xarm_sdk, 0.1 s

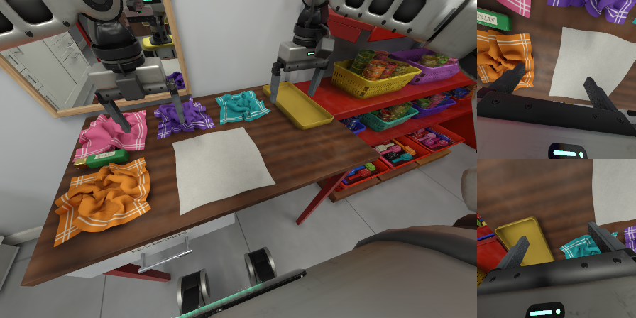R 475 -294 873, 0 0 -100, 0 100 0, 110. L 460 74 873, 0 0 -100, 0 -100 0, 110. Base. Head -17 50. Camera 113 -22 1100, 61 -19 -77, -30 -96 0
right.set_servo_cartesian([474.7, -293.8, 873.2, -180.0, -0.1, 179.9])
right.set_gripper_position(850)
left.set_servo_cartesian([459.6, 74.2, 873.0, 179.9, 0.0, 0.1])
left.set_gripper_position(850)
base.move(0.0, 0.0, 0.0)
head.move(-17.2, 50.2)

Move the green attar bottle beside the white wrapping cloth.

right.set_servo_cartesian([474.4, -294.8, 873.2, -180.0, 0.0, 179.9])
left.set_servo_cartesian([459.6, 74.0, 873.1, 180.0, 0.0, 0.1])
base.move(0.0, 0.0, 2.2)
